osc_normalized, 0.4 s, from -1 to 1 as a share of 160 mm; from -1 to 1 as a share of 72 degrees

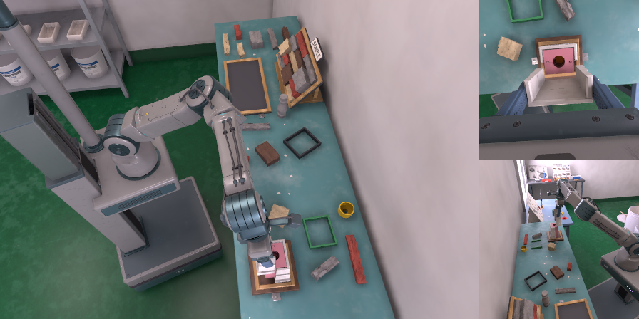R 320 -530 233, 20 -6 -98, -30 -96 0, 86. Base. Camera 192 -749 1019, 18 51 -84, 92 -39 -4

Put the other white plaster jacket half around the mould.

[0.000, 0.000, -0.059, 0.000, 0.000, 0.000, -0.38, 0.000, 0.000, 0.000]
